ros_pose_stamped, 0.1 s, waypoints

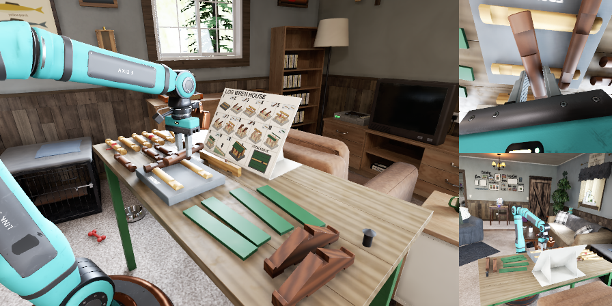R 456 94 102, 0 1 -100, -31 95 1, 28. Camera 77 -614 405, 59 72 -37, 77 -64 -2
pose: {position: {x: 0.4558, y: 0.0945, z: 0.1024}, orientation: {x: 0.157, y: -0.988, z: -0.003, w: 0.000}}
gripper: {position: 0.0280}

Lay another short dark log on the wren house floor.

pose: {position: {x: 0.4312, y: 0.0334, z: 0.0854}, orientation: {x: 0.019, y: -1.000, z: 0.001, w: -0.001}}
gripper: {position: 0.0252}
